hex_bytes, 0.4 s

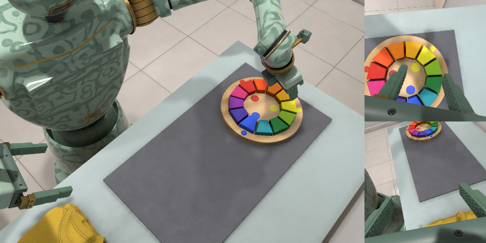R -256 588 282, 64 63 44, 59 -5 -80, 110. L 278 680 571, 38 91 18, 43 0 -90, 60. Base. Camera 1600, 0 83 56, 100 0 0

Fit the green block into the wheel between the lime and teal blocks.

8008008008008008000009EB4718D480080080074E800800800
